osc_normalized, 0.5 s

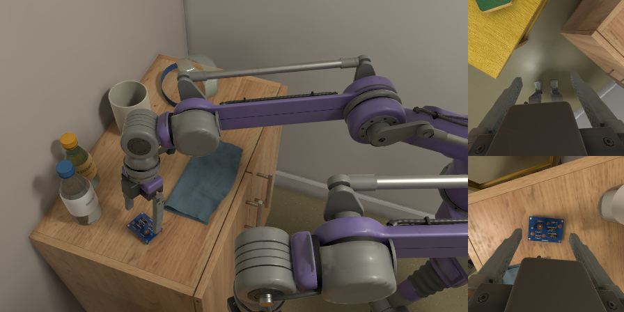R 674 -385 854, 17 9 -98, 45 -89 0, 78. L 565 -46 974, 0 0 -100, 0 -100 0, 80. Camera 680 132 1686, -24 -56 -79, -92 38 1

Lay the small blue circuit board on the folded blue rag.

[0.020, 0.011, -0.057, 0.000, 0.000, 0.000, -0.96, 0.000, 0.000, 0.000, 0.000, 0.000, 0.000, -1.00]
